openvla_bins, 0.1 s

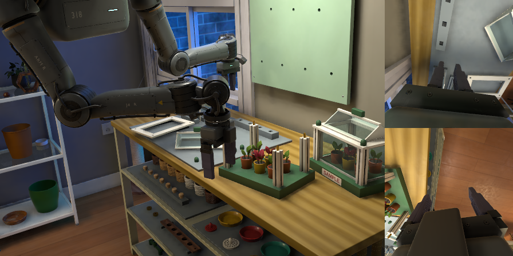R 74 103 1133, 7 94 32, -59 30 -75, 94. L 165 -177 1898, 7 95 32, -84 23 -49, 26. Base. Camera 643, -7 -94 -32

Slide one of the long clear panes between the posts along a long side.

128 128 128 128 128 128 255 123 122 145 128 128 128 71 128 128 128
